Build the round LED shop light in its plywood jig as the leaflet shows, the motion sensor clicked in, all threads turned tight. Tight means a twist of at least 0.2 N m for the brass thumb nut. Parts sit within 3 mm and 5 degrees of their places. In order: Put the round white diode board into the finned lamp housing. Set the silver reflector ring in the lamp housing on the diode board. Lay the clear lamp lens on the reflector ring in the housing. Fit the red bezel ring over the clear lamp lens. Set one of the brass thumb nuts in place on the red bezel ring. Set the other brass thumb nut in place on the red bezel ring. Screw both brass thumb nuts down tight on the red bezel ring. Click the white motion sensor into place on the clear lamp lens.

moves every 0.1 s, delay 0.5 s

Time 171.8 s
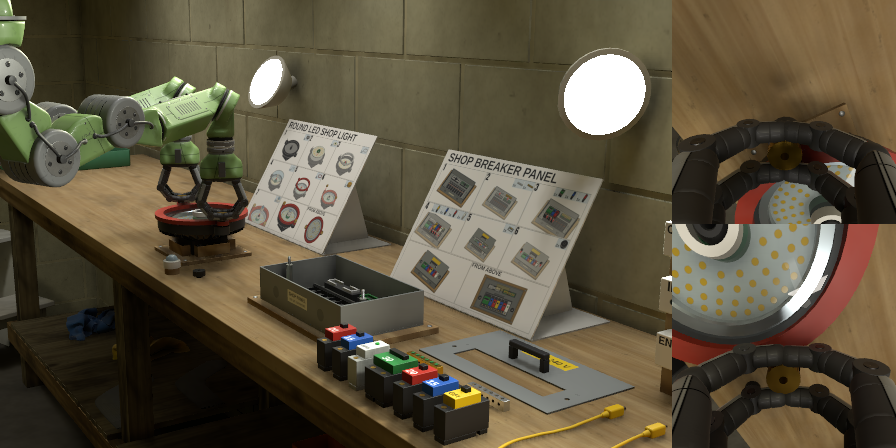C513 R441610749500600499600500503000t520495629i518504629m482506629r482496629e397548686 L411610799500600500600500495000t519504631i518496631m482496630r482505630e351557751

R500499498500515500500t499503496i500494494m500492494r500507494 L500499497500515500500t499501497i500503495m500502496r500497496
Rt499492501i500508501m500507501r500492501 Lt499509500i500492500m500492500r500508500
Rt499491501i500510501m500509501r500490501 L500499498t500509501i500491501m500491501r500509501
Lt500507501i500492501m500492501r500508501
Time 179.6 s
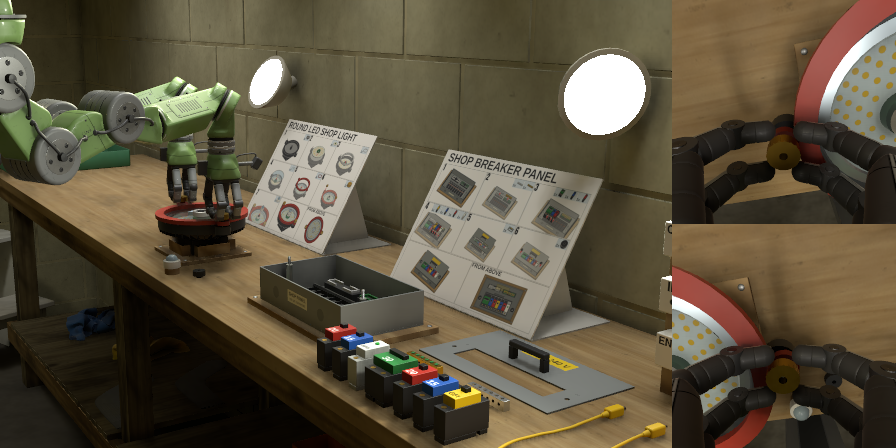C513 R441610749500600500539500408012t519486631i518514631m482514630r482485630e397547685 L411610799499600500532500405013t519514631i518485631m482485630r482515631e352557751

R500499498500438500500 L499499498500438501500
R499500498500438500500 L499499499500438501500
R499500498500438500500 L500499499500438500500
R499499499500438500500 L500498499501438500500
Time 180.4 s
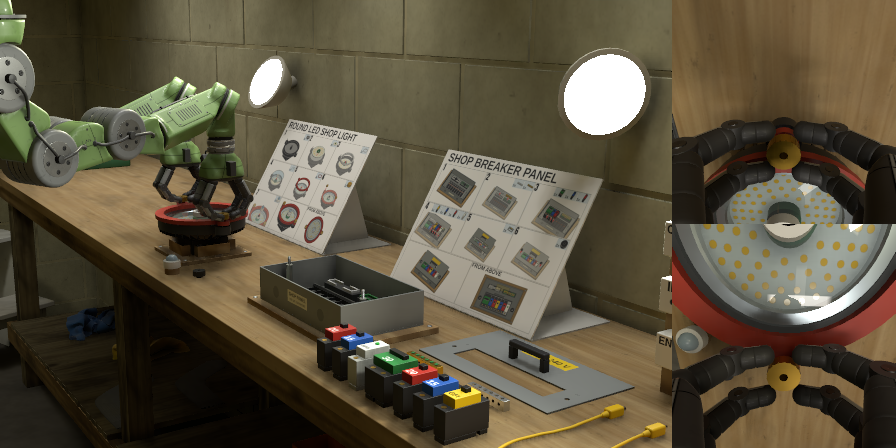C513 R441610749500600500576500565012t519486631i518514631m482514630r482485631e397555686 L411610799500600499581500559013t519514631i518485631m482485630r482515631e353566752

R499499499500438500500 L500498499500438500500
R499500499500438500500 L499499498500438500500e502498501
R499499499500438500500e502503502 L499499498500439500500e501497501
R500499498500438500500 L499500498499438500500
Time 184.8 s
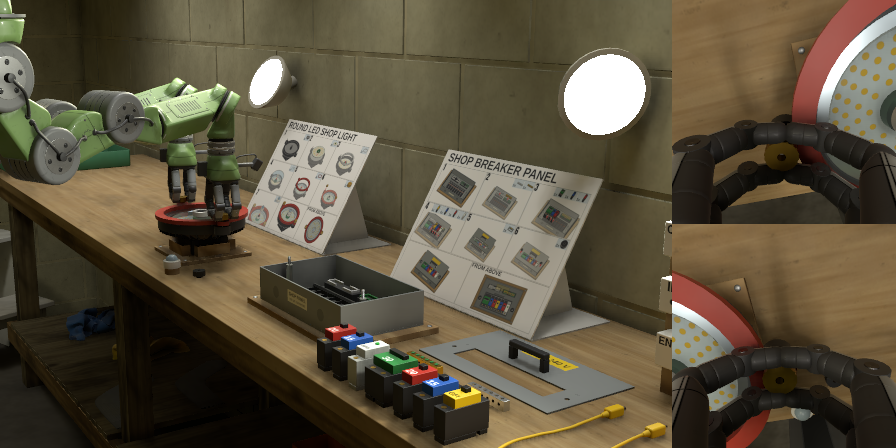C513 R441611749500600500536500407000t518491628i518506627m482508627r482494628e397546685 L412611799499600500529500404004t518512630i518491629m482491628r482510629e352556751

R500500498500497500500t500500499 L499499498500496500500
R500499498500478500500 L499498499500478500500t500499499
R500499499500458500500 L499498499500458500500
R499498499500447500500 L499498499501447500500
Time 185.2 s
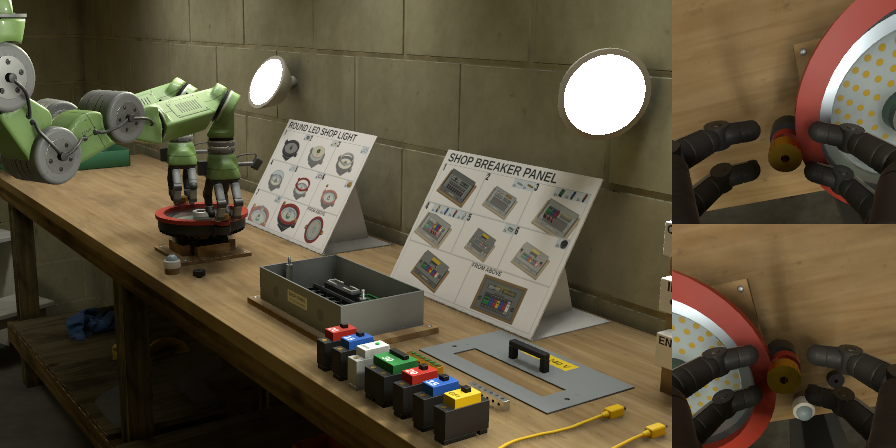C513 R441610749500600500537500407036t518473632i518525631m482525631r482474631e397546686 L412611800499600500529500404036t518526632i518474631m482473631r482525631e352556751

R499498498500445500500 L500498498501445500500
R499498498501445500500 L500498498500445500500
R499499498500445500500 L500498498500445500500
R500499498500445500500 L499498499500445500500
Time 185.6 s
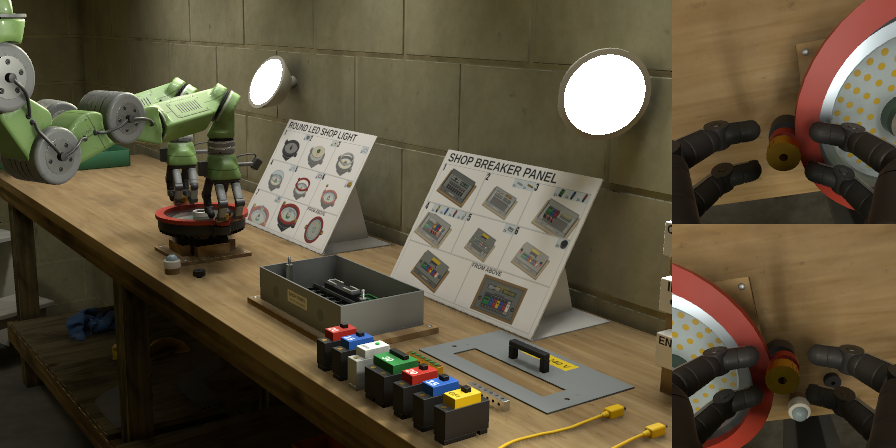C513 R442610749500600500548500412036t518474631i518526631m482525631r482474631e397546686 L411610799499600499540500408036t518526631i518474631m482474630r482526631e352556751

R500499499500445500500 L499499498500445500500
R502500496500445500500 L501499497500445500500
R503500495500445500500 L503500495500445500500
R505500495500445500500 L506500495500445500500
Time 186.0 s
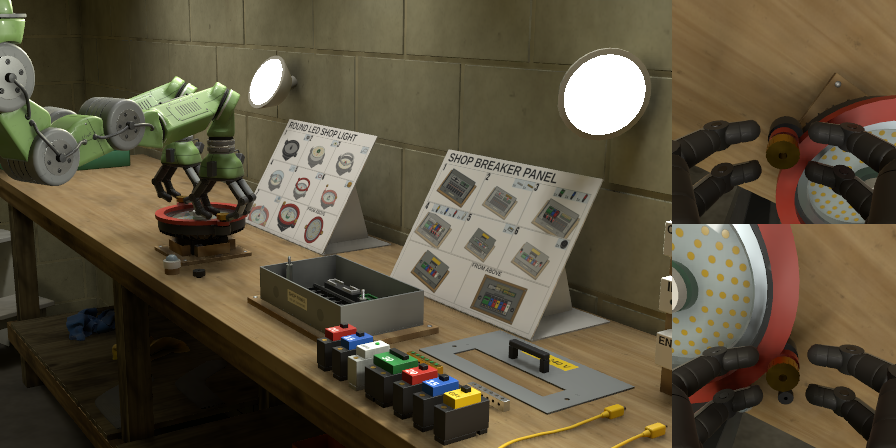C513 R441610749500600500596500471036t518474630i518526631m482525631r482474631e397550686 L412610799500600500593500463036t518526631i518474631m482474630r482526631e352561751

R507500497500445500500 L507500497500445500500
R508500500500445500500 L508500500500445500500
R507501503500448500500 L508500502500449500500
R504500503500467500500 L504500502500467500500
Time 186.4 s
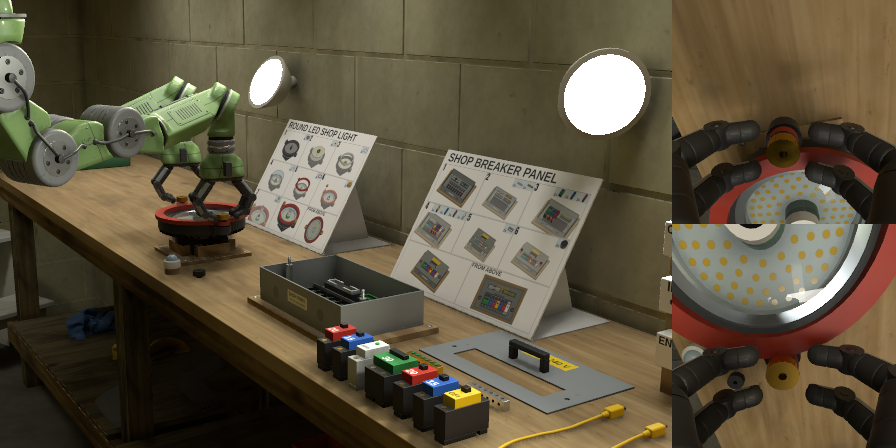C513 R442610749500600500588500548036t518474630i518526631m482525631r482474631e397553686 L412610799500600500591500541036t518526631i518474631m482474630r482526631e353565752

R501499500500487500500 L501499500500487500500
hold
hold
hold
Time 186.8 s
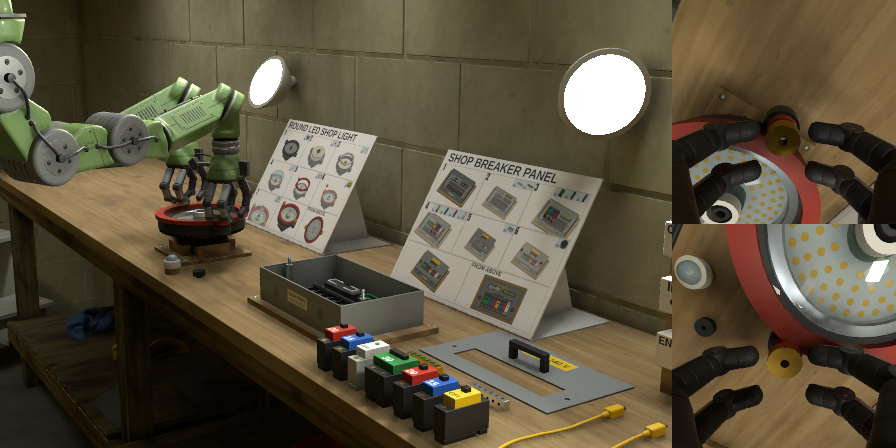C513 R444610748500600500536500593036t518474630i518526631m482525631r482474631e399557686 L414610798501600500544500590036t518526631i518474631m482474630r482526631e355569753

hold
hold
L499499499
hold
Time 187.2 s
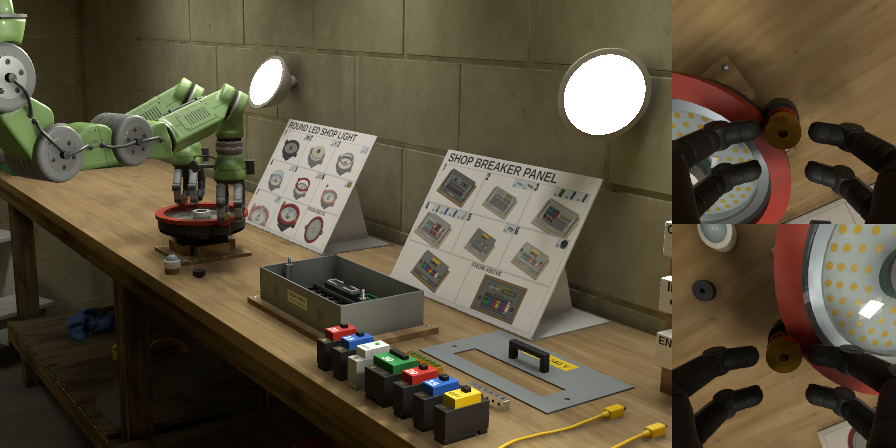C513 R446610749500600500497500600036t518474630i518526631m482525631r482474631e400557687 L416611799500600500505500600036t518526631i518474631m482474630r482526631e357569753

hold
R499500498
hold
Rt500505500i500495500m500495500r500505500 Lt500495500i500505500m500505500r500495500
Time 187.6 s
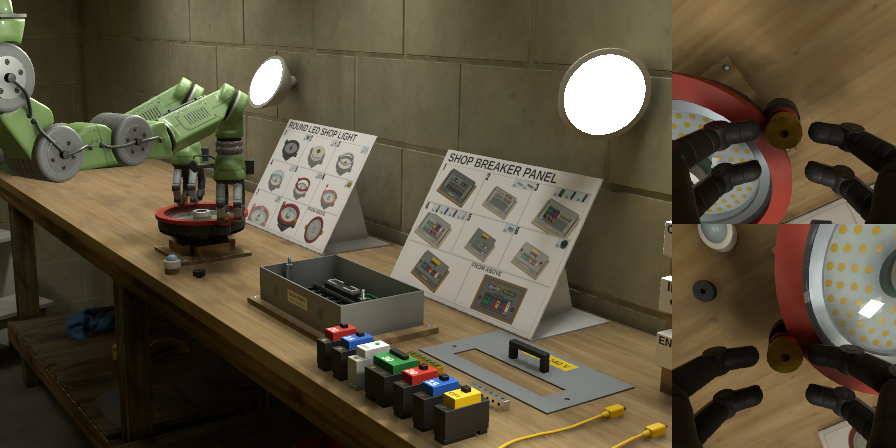C513 R446610749500600500497500600036t518474630i518526631m482525631r482474631e400557687 L416611799500600500506500600036t518526631i518474631m482474630r482526631e357569753

R499498499 L498498498
Ri500495500m500495500r500505500 Li500505500m500505500r500495500
R498498499t500503500i500495500m500495500r500505500 Lt500498500i500505500m500505500r500495500
Ri500495500m500495500r500505500 Lt500498500i500505500m500505500r500495500
Rt500502500i500498500m500495500r500505500 Lt500498500i500505500m500505500r500495500
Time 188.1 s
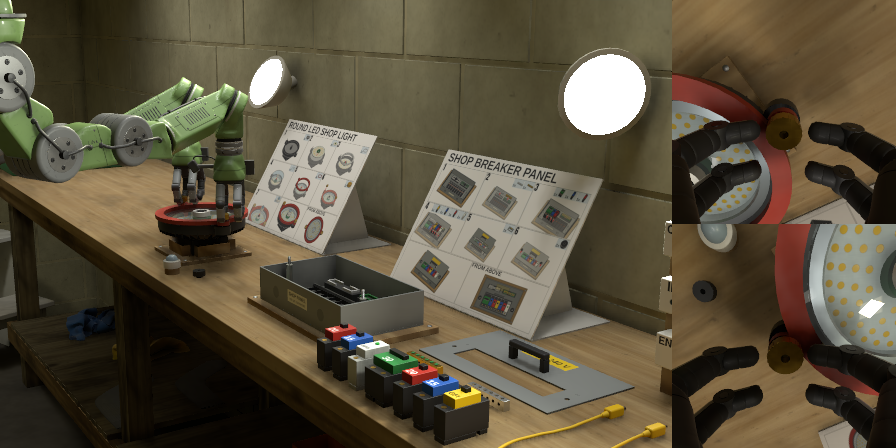C513 R446611749500600500497500600036t518474630i518526631m482525631r482474631e400557687 L416610799500600500506500600035t518525631i518474631m482474630r482526631e357569753

Rt500503500i500501500m500495500r500505500 Lt500497500i500500499m500505500r500495500
Rt500499500m500495500r500505500 Lt500502500i500500499m500505500r500495500
Rm500495500r500505500 Lm500505500r500495500
Rm500495500r500505500 Lm500505500r500495500
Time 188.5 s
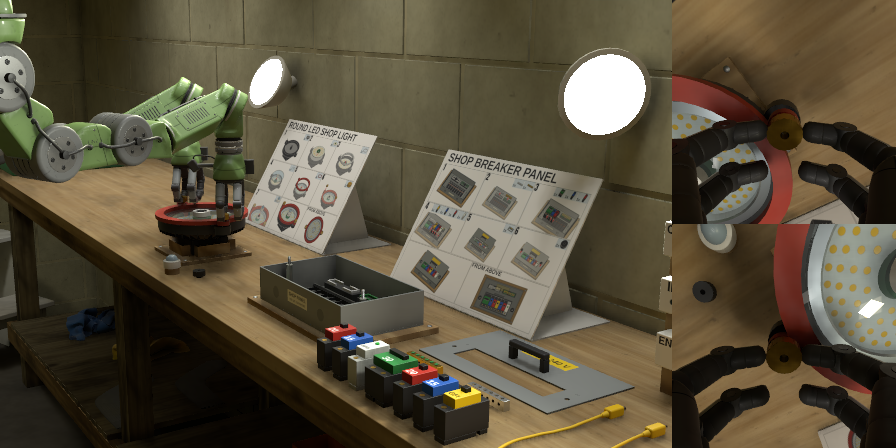C513 R446610749500600500497500600024t518480630i518520631m482519631r482481631e400557687 L416610799500600500506500600024t518520631i518480631m482480630r482519631e357569753

Rm500495500r500505500 Lm500505500r500495500
Rm500495500r500505500 Lm500505500r500495500
Rm500495500r500505500 Lm500505500r500495500
Rt500507498i500492496m500493496r500507496 Lt500497500m500501500r500499500
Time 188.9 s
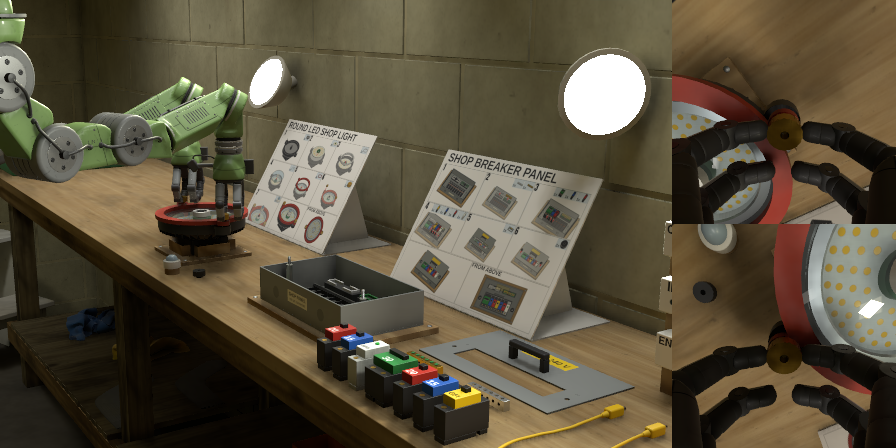C513 R446610749500600500497500600023t518481631i518521631m482514631r482486631e400557687 L416610799500600500506500600023t518520631i518480631m482486630r482514631e357569753

Rt500518491i500477486m500480484r500520484 Lt500487494i500516492m500513491r500487490
Rt500525484i500466474m500471471r500529471 Lt500478487i500528480m500525478r500475477
Rt500525482i500465471m500469468r500531468 Lt500474481i500535470m500531468r500469467
Rt500525482i500464472m500468470r500532470 Lt500476482i500534472m500530469r500469469
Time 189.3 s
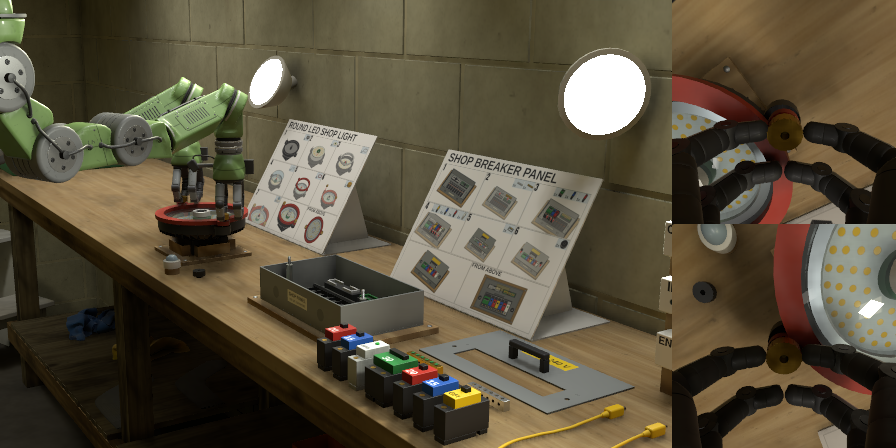C513 R446610749500600500497500600025t518479631i518521631m482507631r482492631e400557687 L416610799500600500506500600025t518522631i518481631m482492631r482508631e357569753

R499498498500506500500 L499497497500506500500t500475482i500535472m500531470r500468470
R499498496500517500500 L499497495500517500500m500531471
R499498495500526500500m500468468 L499497494500526500500i500536472
R498498494501529500500 L498498494500529500500
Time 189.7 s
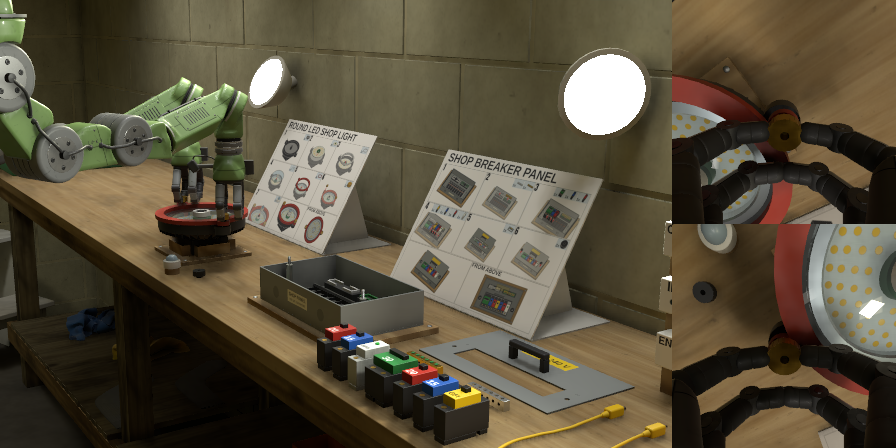C513 R446611749500600500497500600018t518484630i518518629m482505629r482495629e400557687 L416610799500600500506500600019t518517630i518483630m482494629r482506629e357569753

R498498494501529500500 L497498494500529500500
R498499495500529500500 L497498494500529500500
R497499495500530500500 L497498494500529500500
R497499495500530500500 L496498495500529500500
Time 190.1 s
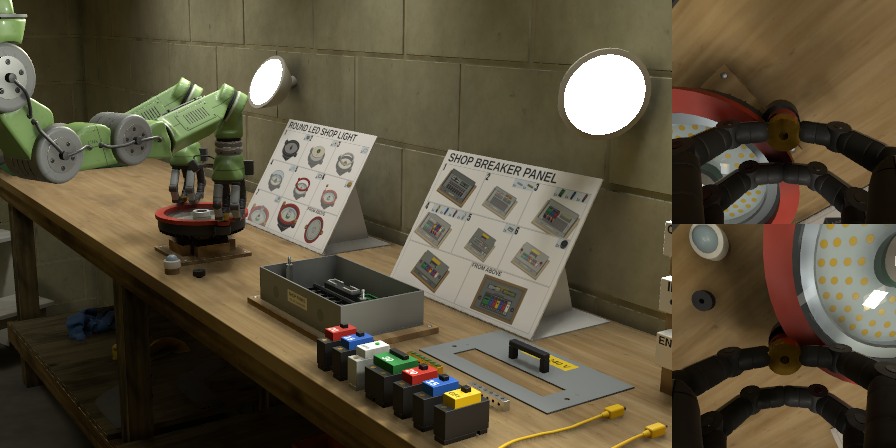C513 R446611749500600499513501599018t518484630i518518630m482505630r482495629e400556687 L416610798500600500521500598018t519516630i518482629m482495629r482505629e356569753

R497499496500523500500 L497498496500523500500
R498499497500512500500 L498498497500512500500
hold
hold
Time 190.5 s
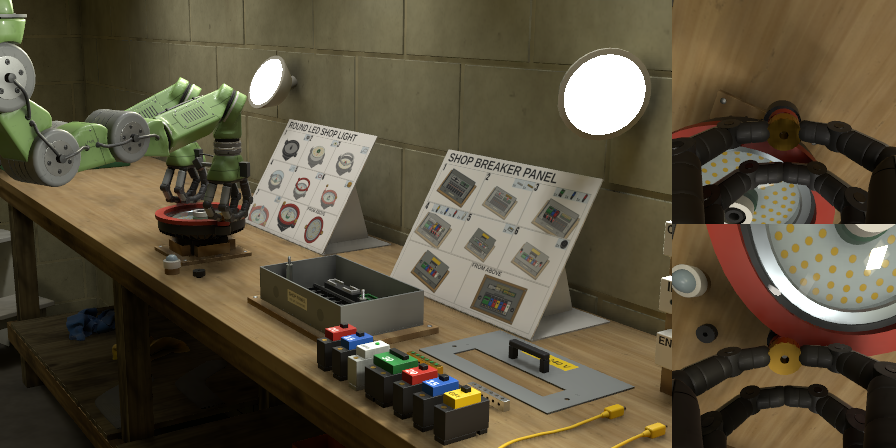C513 R445611747500600500547500588018t518484630i518518630m482505630r482495629e399555685 L415610797501600500555500584018t519516630i518483630m482495629r482504629e355568752

Rt500520487i500470481m500474478r500526478 Lt499480486i500530480m500526478r500474478
Rt500507496i500488495m500489494r500511494 Lt500493496i500512495m500511494r500489494
Rt500499500i500499500m500499500r500501500 Lt500501500i500501500m500501500r500499500
R500499498i500500499m500501500r500499500 Li500499500m500499500r500501500
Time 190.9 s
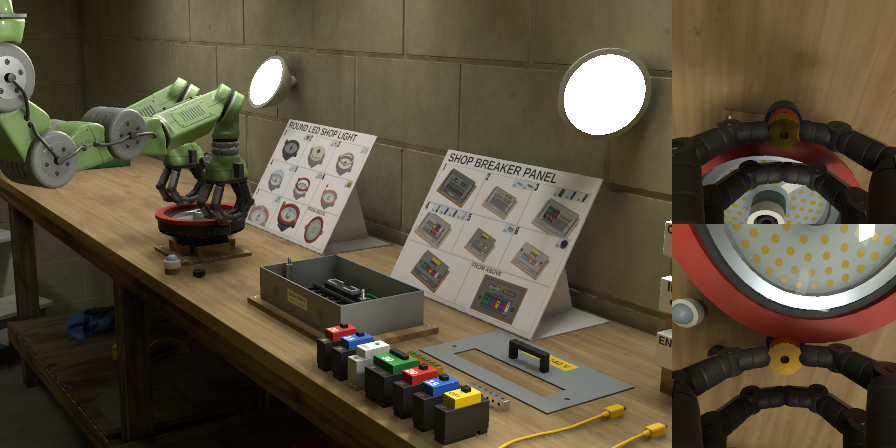C513 R444611746500600499572501569018t518484630i518518630m482505630r482495629e398554684 L414610796501600499578500563018t519516630i518483630m482495629r482504629e354567751

Rt500499499i500500499m500501499r500499499 Lt500501499m500499499r500501499
Rt500498499i500501499m500501499r500499499 Lt500501499i500499499m500498499r500502499
Rt500496500i500504500m500506500r500494500 Lt500504499i500496499m500494500r500506500
Rt500490500i500511500m500517500r500484500 Lt500509500i500489499m500485500r500516500
Rt500491501i500512500m500517500r500483500 L499499499t499508500i500487500m500484501r500517501
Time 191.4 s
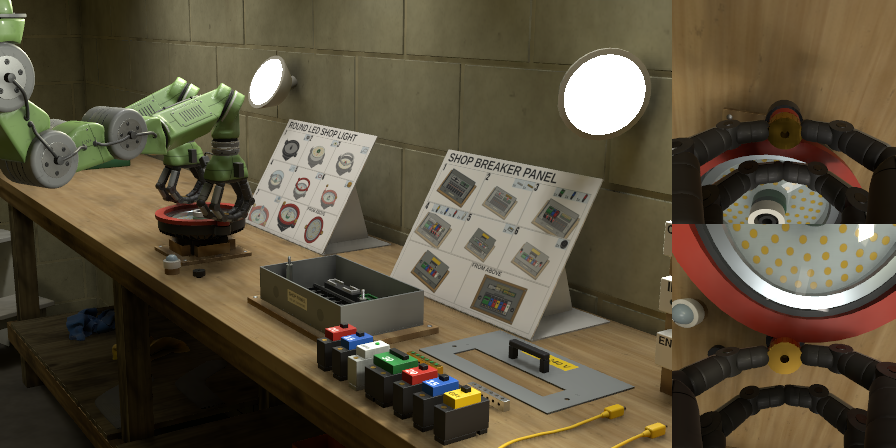C513 R444610746500600499572500569021t518482631i518519631m482506631r482494630e398553684 L414610796501600499578500563021t520519631i518482631m482494630r482506631e354567751

Rt500497500i500506500m500513500r500487500 Lt499503500i500493500
Ri500501500 Lt499499500i500499500
Ri500496500 Li500504500m500497500r500503500
Rt500501500i500495500 Li500505500
Lm500499500
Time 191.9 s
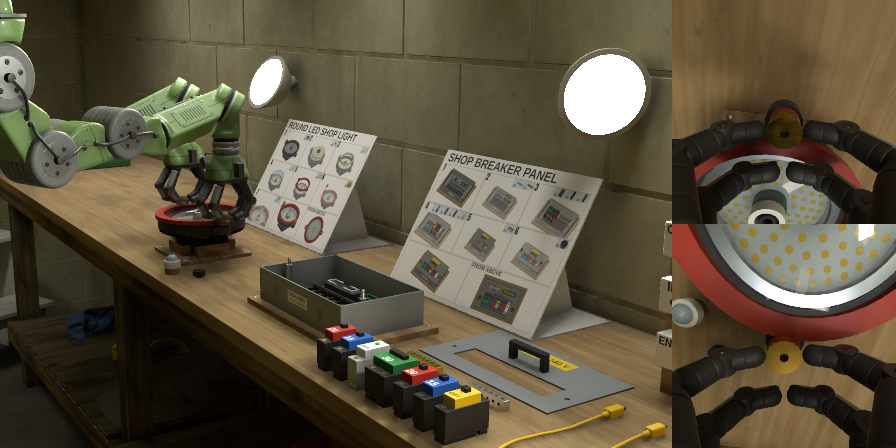C513 R444610746500600499573501569031t518477630i518524631m482512630r482487630e398553684 L414610796501600499578500563031t520523630i518477630m482487630r482512630e354567751

hold
hold
R499496499 L499496498
R499492499 L499493499
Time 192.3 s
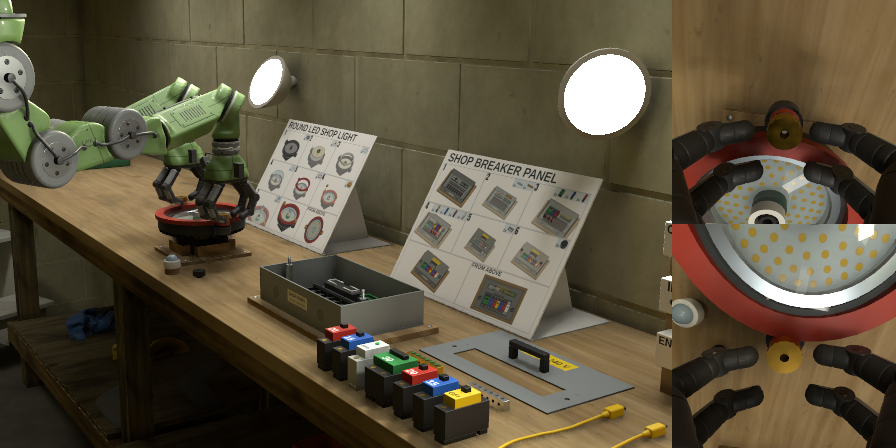C513 R444610746500600499573501569041t518474630i518530631m482525630r482475630e398553684 L414610796501600499578500563041t518527631i518470630m482476630r482525631e354567751

R499485498 L499486499501501500500
R499479495501497500500 L498478500501502500500
R498477486500491500500e499498493 L496469502503506499500
R496480477500483500500t500498500i500502500m500503500r500498500e496503486 L493463506507511497500e500489500
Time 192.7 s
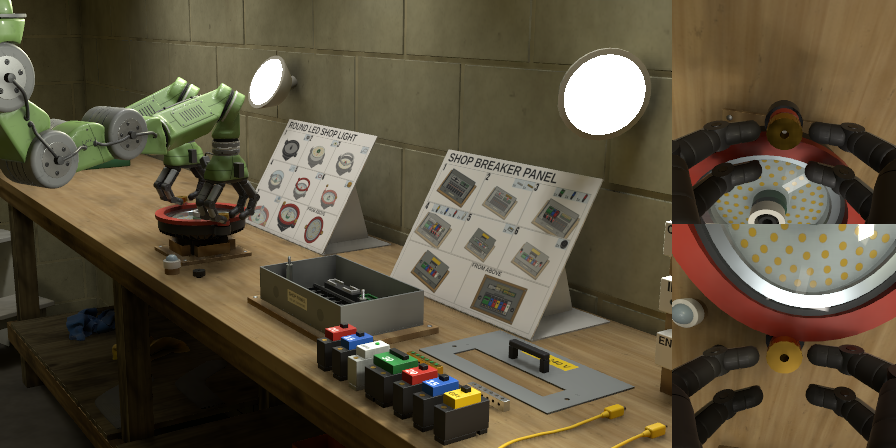C513 R444610746500600499573501569035t518474630i518526630m482525630r482474630e398553684 L414610796501600499578500563036t518526631i518474630m482474630r482526631e354567751

R495486465500474500500 L489459510512518496500
R494494456500466500500i500502500m500502500 L485459513515524495500
R493499453499462500500 L484456516518528496500
R490503456499461500500 L483457518521530497500
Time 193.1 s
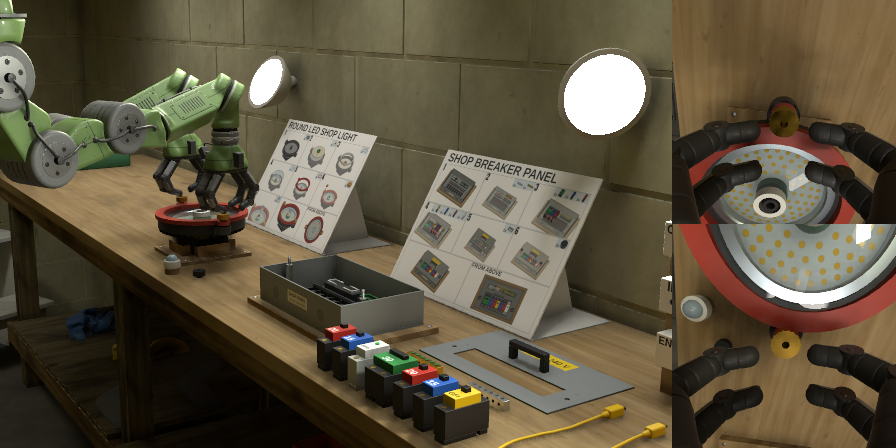C513 R444604745500600500570500571035t518474630i518526630m482525630r482474630e398551684 L414603796501600500579499561036t518526631i518474630m482474630r482526631e354564751

R485510469499461501500 L483458518522530499500
R480517484499460501500 L483459519523529501500e483497492
R474524501499459500500e486518494 L483458520524527503500e485500495
R469529512499460500500 L483459519525526504500
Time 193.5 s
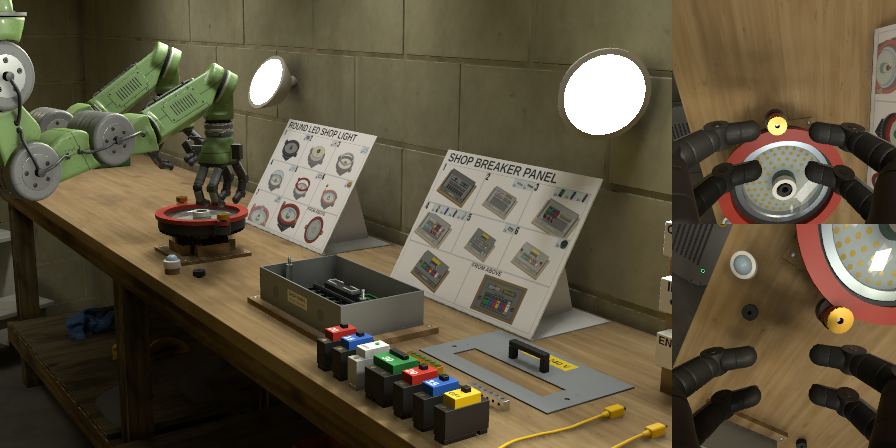C513 R442599731501600501537499593039t518472630i518527631m482528631r482473630e394554674 L409587802510598516593485535036t518526631i518474630m482474630r482526631e350560749

R467532518499461500500 L484463517523523504500
R467532519500461500500 L487468515520519505500
R470529517500463500500 L491477510515513504500
R474525515500468500500 L494486505510508502500
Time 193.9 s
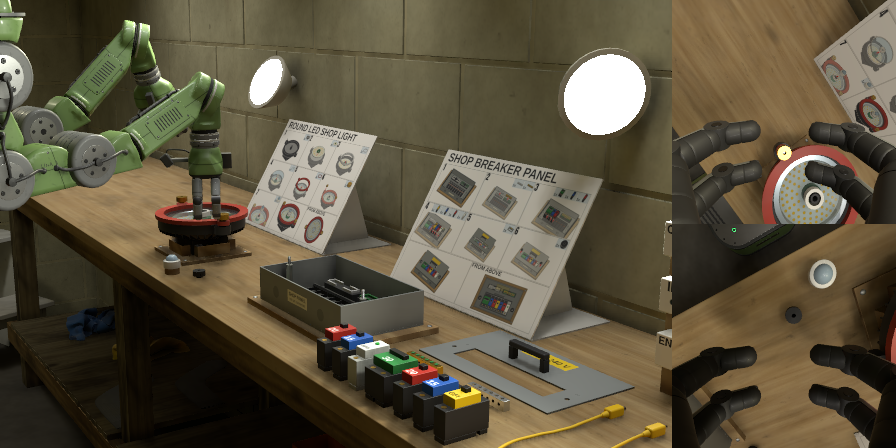C513 R436604720501600501481499598039t518472630i518528631m482528631r482472630e388563664 L403569811523589540597481487036t518526631i518474630m482474630r482526631e343559745

R481518510500477500500 L497494501
R488510506501486501500 Le507507507
R495504502
L500499498
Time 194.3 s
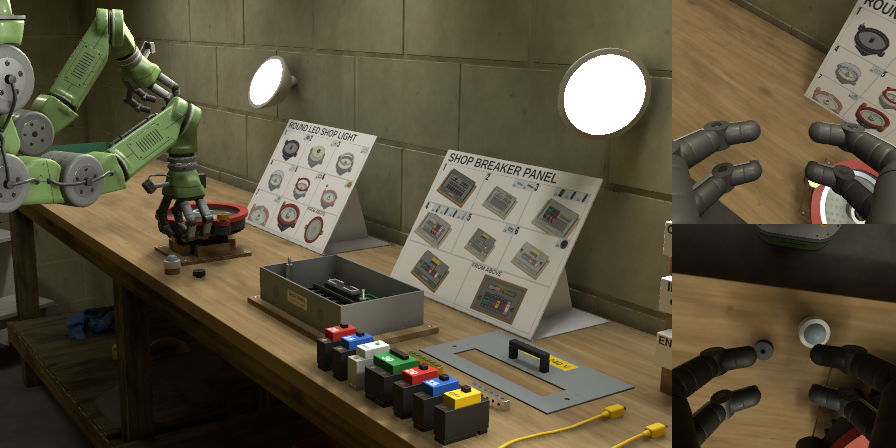C513 R422617728501600500431500572039t518472630i518528631m482528631r482472630e382572665 L397554818533575557588496453036t518526631i518474630m482474630r482526631e338561744

R499500499500500500500
R499499498
R499500498
R500503498e501499500 Le504503503
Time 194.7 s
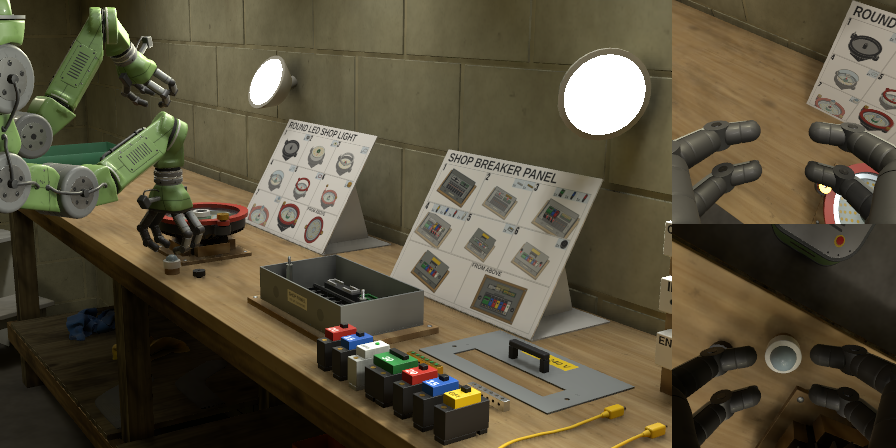C513 R416624732500600500413500549039t518472630i518528631m482528631r482472630e379577666 L396551820535572559586500449036t518526631i518474630m482474630r482526631e337562744

R501508497
R501513497
R500515497
R500513498
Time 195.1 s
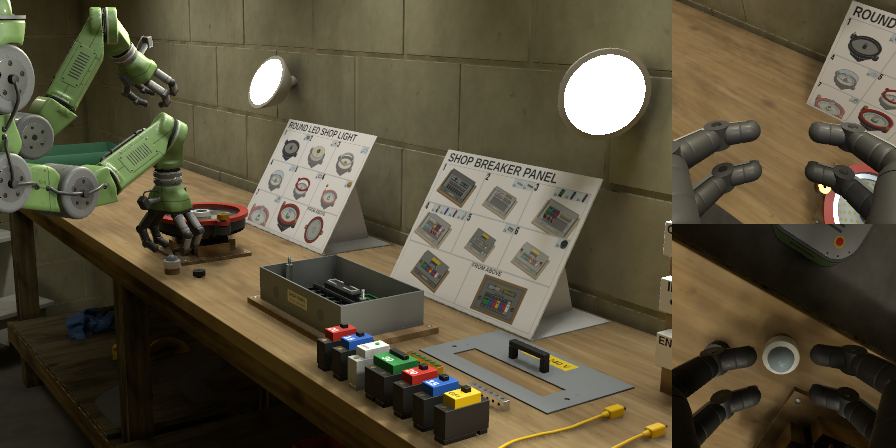C513 R415624732500600500412500548039t518472630i518528631m482528631r482472630e379578666 L396551819535572560586500449036t518526631i518474630m482474630r482526631e337562745

R500510498
R500505499
hold
hold
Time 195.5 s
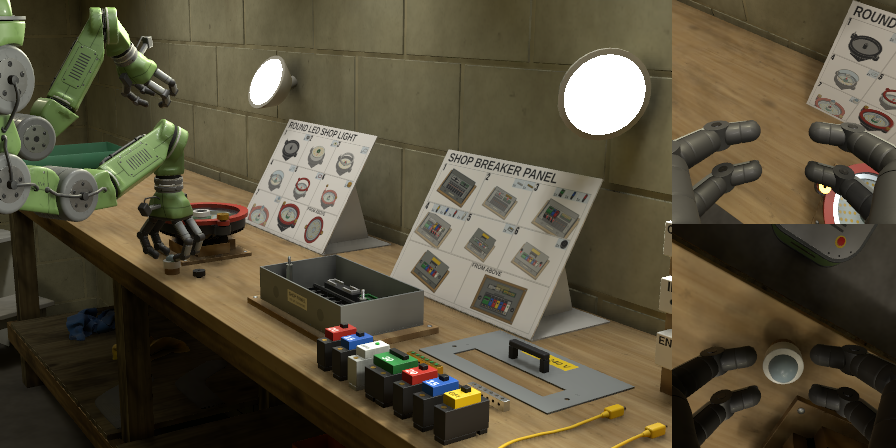C513 R415628732500600500412500548039t518472630i518528631m482528631r482472630e379579665 L396552820535572560586500449036t518526631i518474630m482474630r482526631e338563745

Rt500504500i500497500m500497500r500502500
Rt500506500i500495500m500495500r500505500
R499500499m500495500
Ri500495500m500495500r500505500
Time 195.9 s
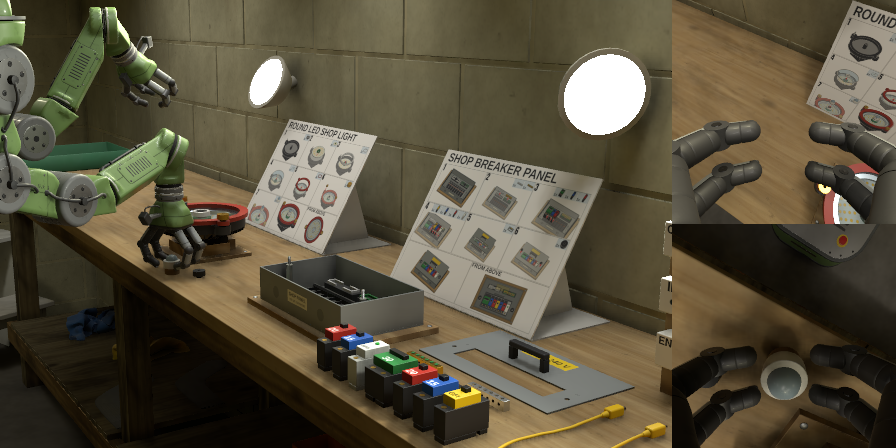C513 R416632731500600500412500548039t518472630i518528631m482528631r482472630e378581665 L396551819535572559586500449036t518526631i518474630m482474630r482526631e338563745

Ri500495500m500495500r500505500
Rt500501500i500495500m500495500r500505500
Rt500502500i500495500m500495500r500505500
Rt500503500i500495500m500495500r500505500
Rt500504500i500495500m500495500r500504500
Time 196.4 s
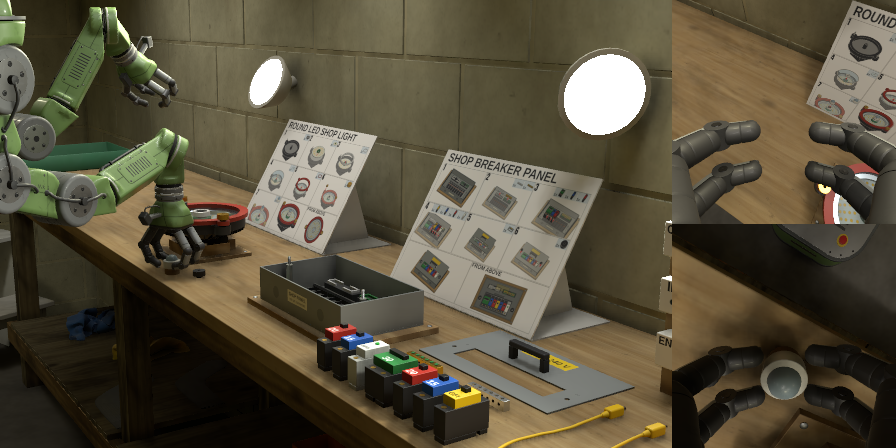C513 R415632731500600500412500548030t518478630i518523630m482523630r482477630e378581665 L396551819535572559586500449036t518526631i518474630m482474630r482526631e338563745

Rt500504500i500495500m500495500r500502500
Rt500504500i500501500m500500499r500499500
Rt500500499i500498499m500498499r500503499
Rt500502498i500494497m500495497r500506497
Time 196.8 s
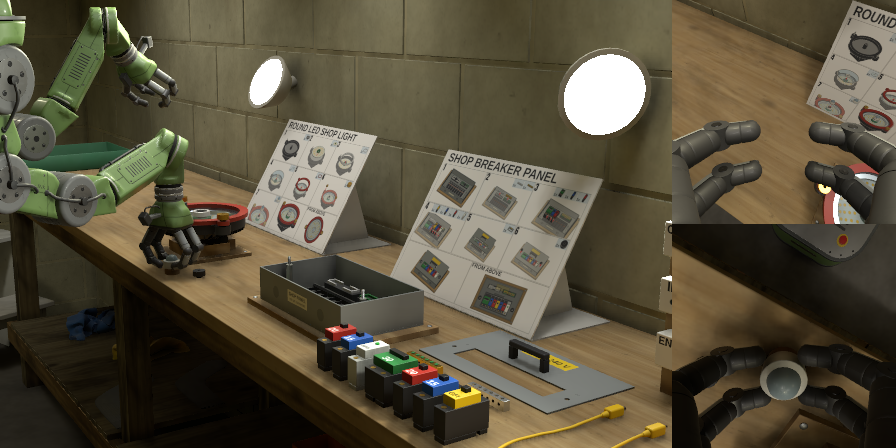C513 R415632731500600500412500548022t518479631i518518630m482518630r482482630e378581665 L396551819535572559586500449036t518526631i518474630m482474630r482526631e338563745

Rt500503497i500491495m500492496r500508496
Ri500492496
hold
Ri500492496
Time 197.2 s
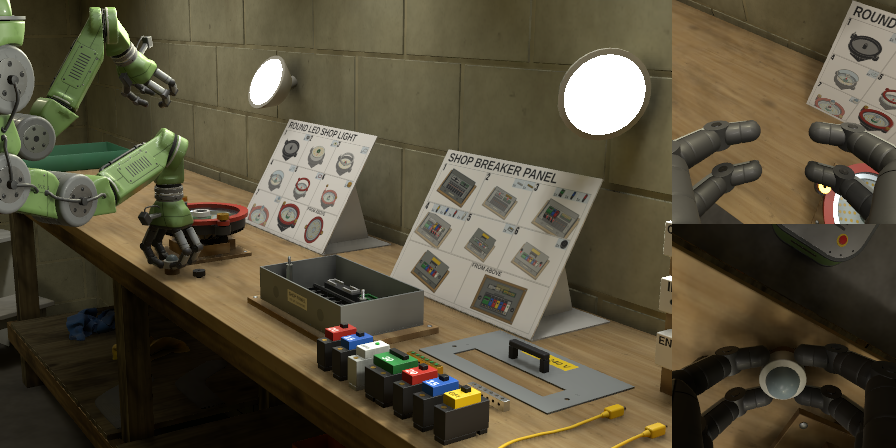C513 R415632731500600500412500548018t518483631i518516631m482516631r482483631e378581665 L396551819535572559586500449036t518526631i518474630m482474630r482526631e338563745

Rm500492496
Rt500504498r500509496
Ri500491496
hold
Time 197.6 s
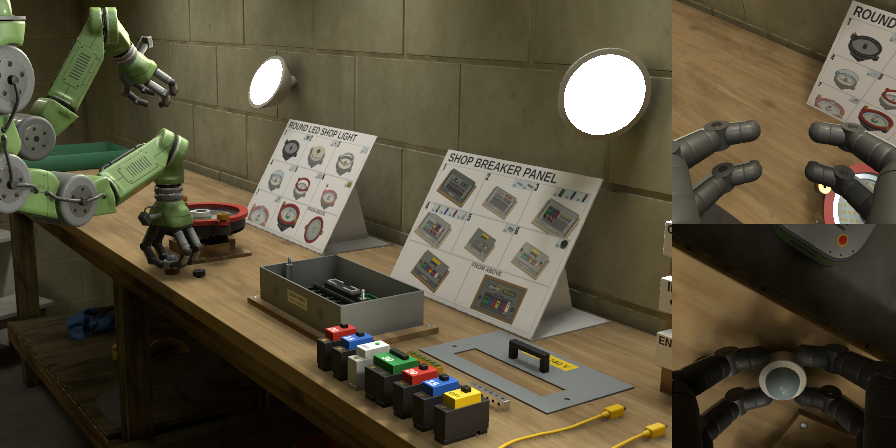C513 R415632731500600500412500548017t518482630i518516631m482515630r482483631e378581665 L396551819535572559586500449036t518526631i518474630m482474630r482526631e338563745

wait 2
R500498499
R500496499
R500491499
R499485499
R499475499
R499467498
R500470498
R500479499
R500489499
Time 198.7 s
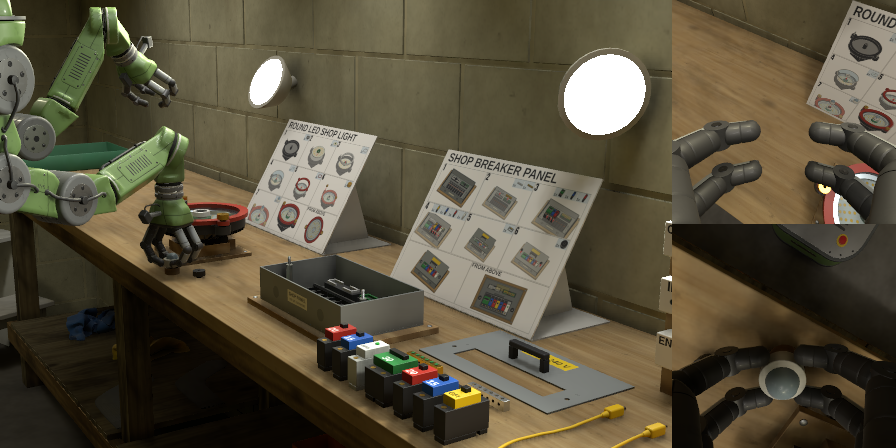C513 R416630731500600500412500548017t518482630i518516631m482515630r482483631e378580665 L396551819535572559586500449036t518526631i518474630m482474630r482526631e338563745

hold
R499499499
hold
hold
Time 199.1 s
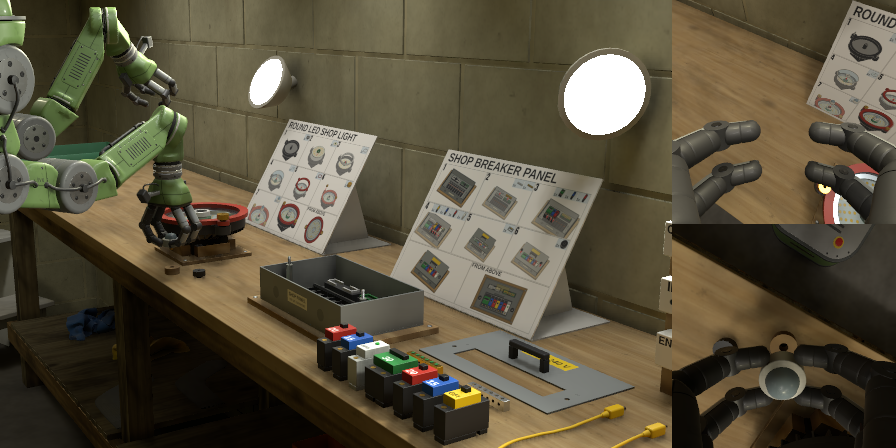C513 R415619731500600500412500548017t518482630i518516631m482515630r482483631e379574665 L396551819535572559586500449036t518526631i518474630m482474630r482526631e338563745

hold
R500493499
R500484500500502500500
R500470501500504500500
R501460504500505500500
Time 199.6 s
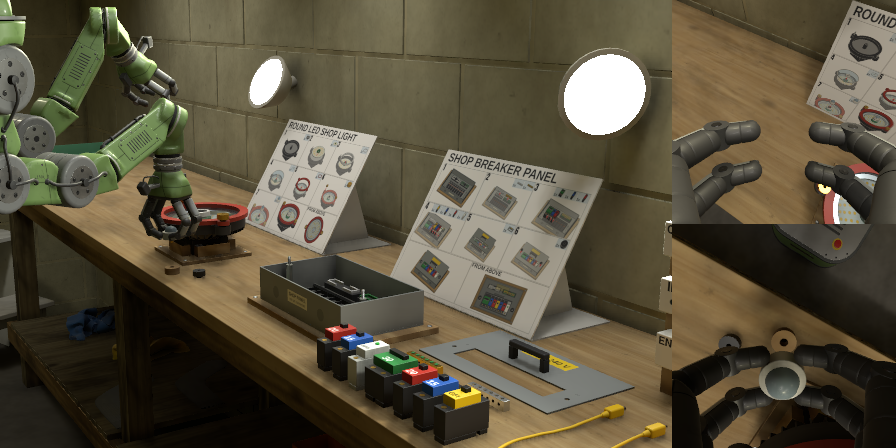C513 R415616732500600500412500548017t518482630i518516631m482515630r482483631e379573666 L396551819535572559586500449036t518526631i518474630m482474630r482526631e338563745

R503458513501506500500
R505465523501506500500
R508477538500507500500e513470534
R511488550500507500500e516473543
R513495556501507500500
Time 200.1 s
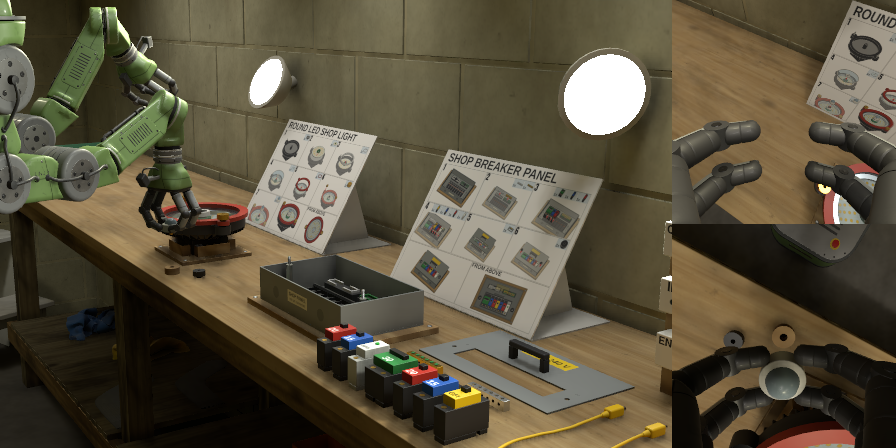C513 R416610732500600500414500551017t518482630i518516631m482515630r482483631e380568667 L396551819535572559586500449036t518526631i518474630m482474630r482526631e338563745

R513499557502507499500
R512499553502506499500
R509499545502505499500
R507499531502504499500
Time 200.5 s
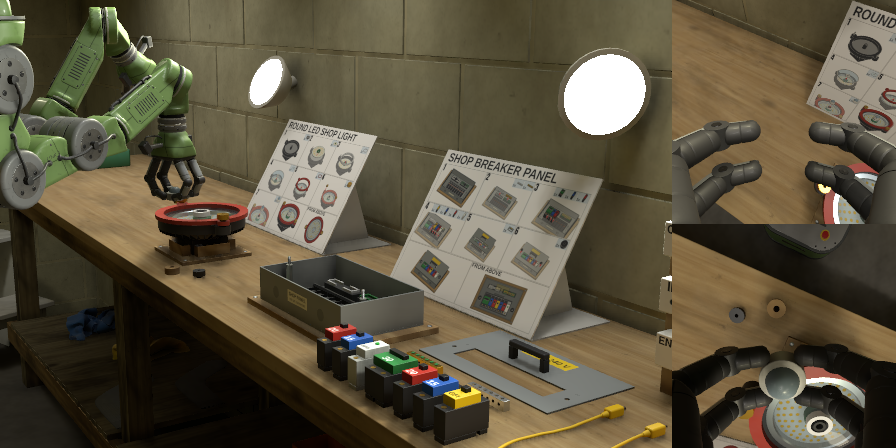C513 R418596742500600500419500558017t518482630i518516631m482515630r482483631e383555676 L396551819535572560586500449036t518526631i518474630m482474630r482526631e338563745

R504499518
R502500507502501499500
hold
Rt500504499i500491495r500510495
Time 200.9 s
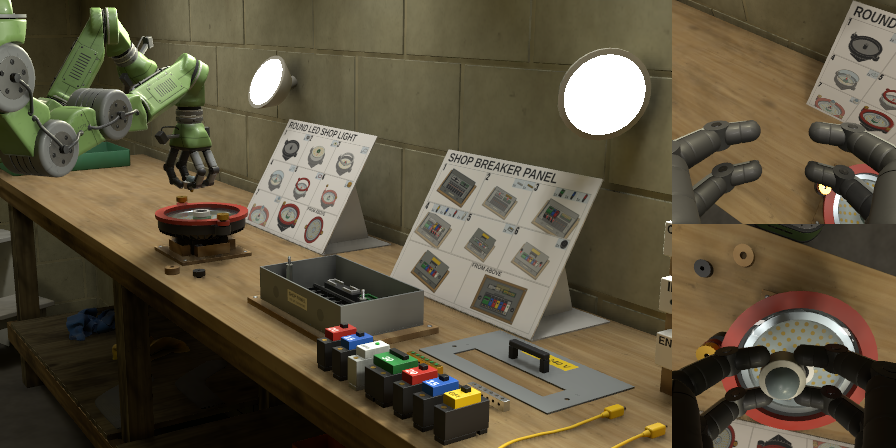C513 R423595765499600500425500566017t518482630i518516631m482515630r482483631e391544696 L396552820535572560586500449036t518526631i518474630m482474630r482526631e338563745

hold
R499501498
R499504498
R500509497
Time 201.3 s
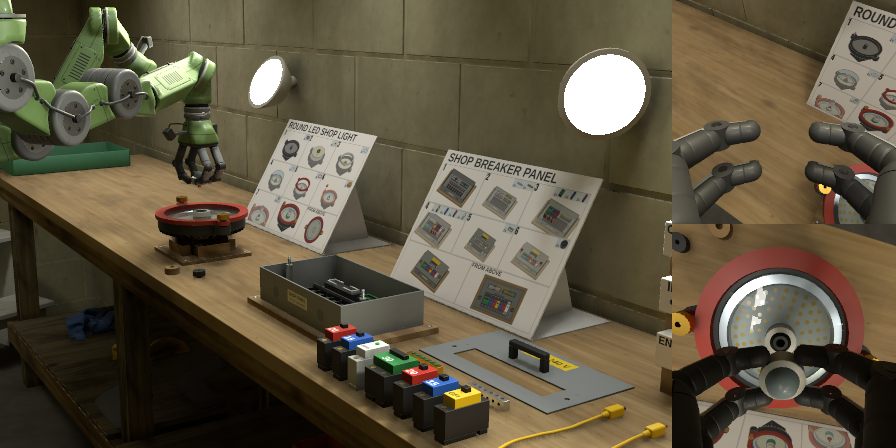C513 R426595775500600501428499569017t518482630i518516631m482515630r482483631e393537704 L396551820535572560586500449036t518526631i518474630m482474630r482526631e337563745

R500516497
R501521497
R500522497e500517500 Le501499501
R500519496500500499500
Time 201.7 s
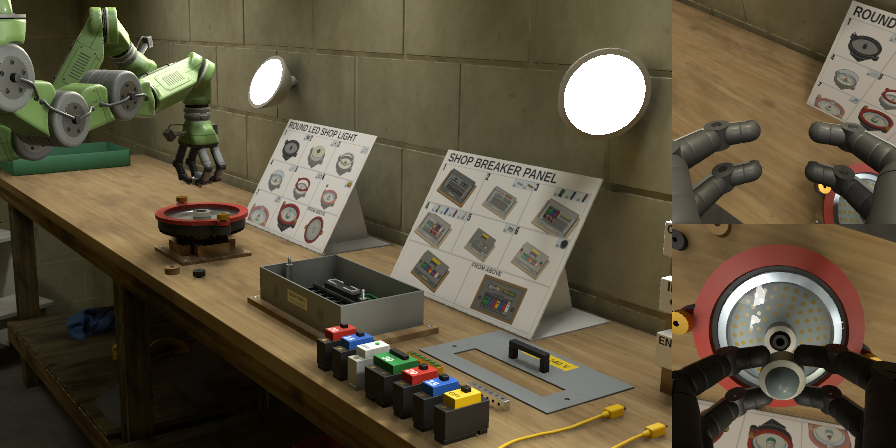C513 R426595775500600501428499569017t519482630i518516631m482515630r482483631e393538704 L396551819535572559586500449036t518526631i518474630m482474630r482526631e337563745

R500514497
R500508498
R499507498
R499506498
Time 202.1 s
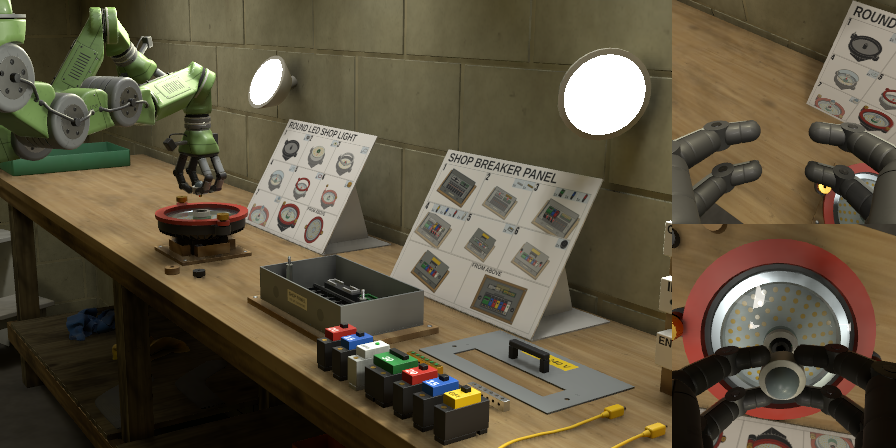C513 R426602775500600501428499569017t519482631i518516631m482515630r482483631e393541704 L396551819535572559586500449036t518526631i518474630m482474630r482526631e337563745

R499505498
hold
hold
R499501498t500503498i500493496m500494497r500508496
